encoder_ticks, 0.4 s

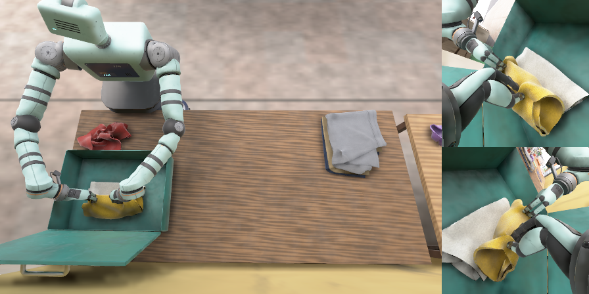R joints 83 36 -52 56 121 -79 -41, 661 -80 110, 19 0 -98, 2 100 1, 3, tips 14 34 102, 17 50 105, 5 49 105. L joints 78 26 -32 54 107 -92 -37, 660 61 110, 20 0 -98, 1 100 0, 1, tips 17 -36 103, 18 -51 106, 1 -47 105. Torso joints 183. Base. Camera 778 485 1135, -33 -1 -94, -1 100 -1
2991,2457,1452,2691,3421,1151,1579,3,14,34,102,17,50,105,5,49,105,2935,2347,1679,2665,3260,999,1626,1,17,-36,103,18,-51,106,1,-47,105,183,0,0,2048

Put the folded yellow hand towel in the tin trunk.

2971,2472,1418,2727,3436,1174,1591,0,17,61,87,17,28,94,4,39,99,2897,2351,1674,2701,3266,1000,1644,0,18,-63,86,16,-26,94,4,-35,100,183,0,0,2048
